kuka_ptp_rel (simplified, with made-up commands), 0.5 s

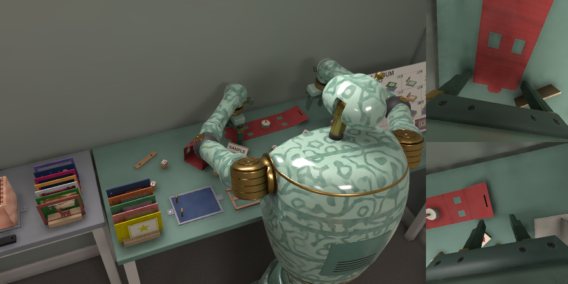R joints 81 38 -64 85 104 -114 70, 605 -239 92, 17 2 -99, 15 -99 1, 52. L joints 73 15 -58 66 97 -122 2, 599 123 14, -1 -1 -100, -99 -15 1, 110. Torso joints 254. Base. Camera -565 529 1172, 69 -19 -70, -25 -97 2

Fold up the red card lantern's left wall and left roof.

R: PTP_REL {A1 0.04, A2 -0.12, A3 -0.01, A4 -0.19, A5 -0.01, A6 -0.03, A7 -0.06}
L: PTP_REL {A1 -0.51, A2 0.08, A3 0.26, A4 -0.18, A5 -0.91, A6 1.07, A7 -1.48}
